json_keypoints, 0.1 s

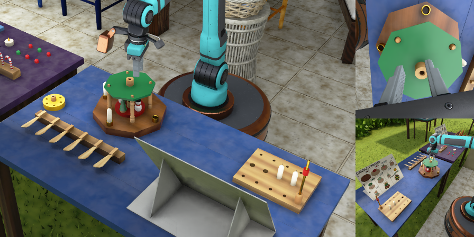R 683 26 205, 0 0 -100, 94 33 0, 34. Camera 1942 958 1230, -67 -40 -62, -54 84 5
{"arm": {"points": [682.4, 26.1, 325.0, 657.3, 16.9, 205.0, 708.0, 34.7, 205.1]}}

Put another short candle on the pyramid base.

{"arm": {"points": [682.2, 107.1, 322.2, 661.6, 91.3, 202.0, 703.2, 125.3, 202.4]}}
